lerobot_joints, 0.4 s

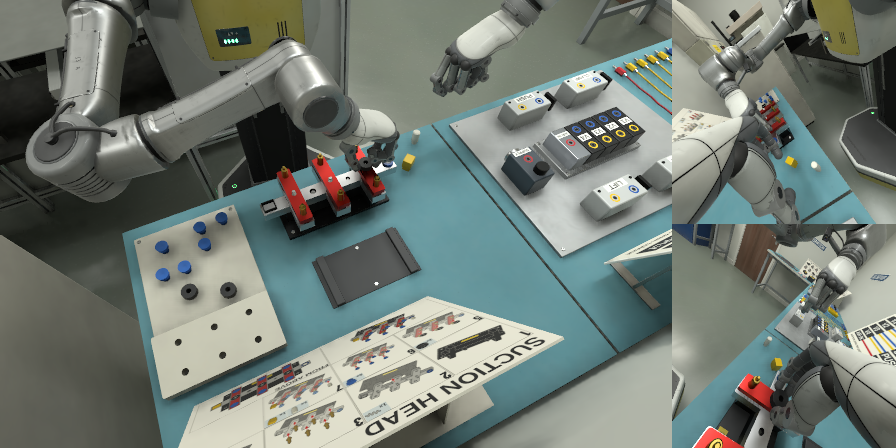R joints 77 26 -60 115 85 -66 0, 473 151 94, 0 0 -100, -18 98 0, 21, tips 15 30 134, 26 68 135, 7 67 135, -11 44 71. L joints -2 90 25 133 126 -75 -34, 393 354 152, 0 0 -100, -18 98 0, 28, tips 15 -20 122, 16 -82 123, 7 -47 80, -11 -43 71. Torso joints 630. Base. Camera 911 -21 642, -50 13 -86, 25 97 0
{"right_j1.pos": 76.6, "right_j2.pos": 26.3, "right_j3.pos": -60.0, "right_j4.pos": 114.6, "right_j5.pos": 85.2, "right_j6.pos": -66.5, "right_j7.pos": -0.3, "right_grip.pos": 21, "right_thumb_x.pos": 15.1, "right_thumb_y.pos": 29.7, "right_thumb_z.pos": 134.2, "right_index_x.pos": 25.5, "right_index_y.pos": 67.7, "right_index_z.pos": 135.3, "right_middle_x.pos": 6.8, "right_middle_y.pos": 67.0, "right_middle_z.pos": 135.5, "right_ring_x.pos": -10.6, "right_ring_y.pos": 43.6, "right_ring_z.pos": 71.1, "left_j1.pos": -2.5, "left_j2.pos": 89.9, "left_j3.pos": 24.9, "left_j4.pos": 133.4, "left_j5.pos": 126.2, "left_j6.pos": -75.3, "left_j7.pos": -34.3, "left_grip.pos": 27, "left_thumb_x.pos": 14.7, "left_thumb_y.pos": -19.8, "left_thumb_z.pos": 121.8, "left_index_x.pos": 16.5, "left_index_y.pos": -81.6, "left_index_z.pos": 123.4, "left_middle_x.pos": 7.0, "left_middle_y.pos": -46.6, "left_middle_z.pos": 80.2, "left_ring_x.pos": -10.6, "left_ring_y.pos": -43.4, "left_ring_z.pos": 70.9, "t1.pos": 629.9, "forward.pos": 0.0, "left.pos": 0.0, "turn_left.pos": 0.0}

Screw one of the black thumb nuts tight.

{"right_j1.pos": 76.6, "right_j2.pos": 26.3, "right_j3.pos": -60.0, "right_j4.pos": 114.6, "right_j5.pos": 85.2, "right_j6.pos": -66.5, "right_j7.pos": -0.3, "right_grip.pos": 4, "right_thumb_x.pos": 17.4, "right_thumb_y.pos": 55.2, "right_thumb_z.pos": 126.0, "right_index_x.pos": 24.0, "right_index_y.pos": 54.9, "right_index_z.pos": 131.1, "right_middle_x.pos": 6.2, "right_middle_y.pos": 53.8, "right_middle_z.pos": 130.2, "right_ring_x.pos": -10.6, "right_ring_y.pos": 43.7, "right_ring_z.pos": 65.8, "left_j1.pos": -2.5, "left_j2.pos": 89.9, "left_j3.pos": 25.0, "left_j4.pos": 133.4, "left_j5.pos": 126.2, "left_j6.pos": -75.3, "left_j7.pos": -34.3, "left_grip.pos": 27, "left_thumb_x.pos": 14.5, "left_thumb_y.pos": -19.2, "left_thumb_z.pos": 121.8, "left_index_x.pos": 16.2, "left_index_y.pos": -81.4, "left_index_z.pos": 123.3, "left_middle_x.pos": 7.0, "left_middle_y.pos": -47.0, "left_middle_z.pos": 79.7, "left_ring_x.pos": -10.6, "left_ring_y.pos": -43.4, "left_ring_z.pos": 71.0, "t1.pos": 629.9, "forward.pos": 0.1, "left.pos": -0.1, "turn_left.pos": 0.0}
